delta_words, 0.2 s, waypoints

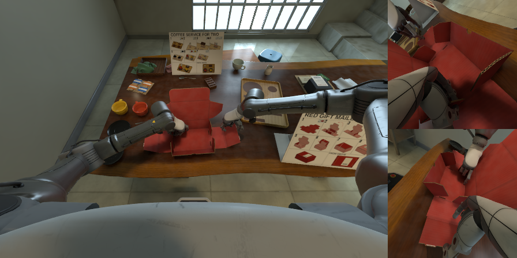R 217 673 424, 28 95 -12, -93 30 20, 43, tips 12 10 131, 16 91 131, 7 47 80, -11 44 71. L -115 728 430, -32 94 10, -95 -31 -7, 0, tips 16 -29 126, 22 -43 126, 5 -41 109, -19 -127 127. Base. Head 0 57. Camera 757, 0 84 54, 100 0 0

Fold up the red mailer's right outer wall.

R right 9 up 4 near 3 tipaway 3 ccw 1 tipleft 8 close 1t500501499i500499500m500500500r500499500 L left 2 down 8 tipnear 1 ccw 1 tipleft 2t501494495i499505497m500504497r498503501 B500500500 E501500
